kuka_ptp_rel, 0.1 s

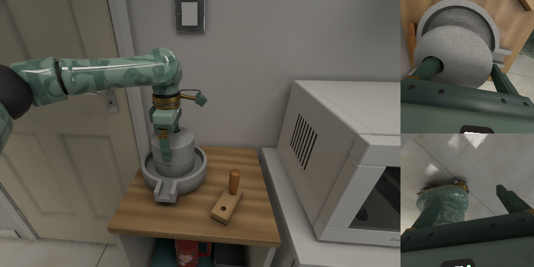R joints 27 -13 21 102 83 164 79, 422 -288 605, -23 0 -97, 0 -100 0, 110. L joints 134 57 -113 92 139 -108 3, 559 357 924, 0 -1 -100, -90 -44 0, 96. Torso joints 175. Base. Head 32 30. Camera 220 48 1230, 73 46 -51, 53 -85 0

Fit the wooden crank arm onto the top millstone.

R: PTP_REL {A1 -0.01, A2 -0.02, A3 0.04, A4 0.04, A5 -0.02, A6 0.01, A7 -0.06}
L: PTP_REL {A1 1.34, A2 -0.37, A3 0.02, A4 -0.49, A5 1.67, A6 -1.66, A7 0.69}
